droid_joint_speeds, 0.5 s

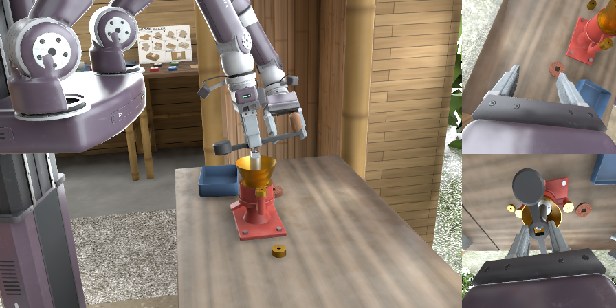R joints -41 38 16 98 -25 27 51, 407 52 213, 16 -11 -98, -20 97 -15, 39. L joints 29 45 43 62 52 47 42, 499 285 143, 23 -52 -82, -92 -39 -1, 76. Torso joints 841. Base. Camera 453 -956 552, -9 93 -35, 100 8 -5

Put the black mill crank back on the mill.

[0.00, 0.03, 0.01, -0.02, -0.02, -0.02, 0.02, 0.70, 0.00, 0.01, 0.00, 0.00, 0.00, 0.00, 0.00, 0.19, 0.000, 0.000, 0.000, 0.000]
